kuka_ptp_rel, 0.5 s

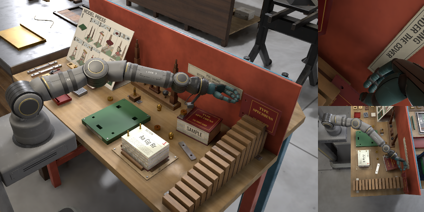R joints 9 79 -63 45 -2 -2 -21, 664 -449 1063, 11 -98 -18, 99 11 -3, 10, tips 13 28 104, 18 50 105, 3 51 106. Torso joints 593. Base. Camera -235 -948 1765, 56 57 -60, 72 -69 3

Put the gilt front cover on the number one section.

PTP_REL {A1 9.53, A2 3.24, A3 3.48, A4 -15.03, A5 -0.85, A6 4.79, A7 -1.47}
GRIP(9.4)
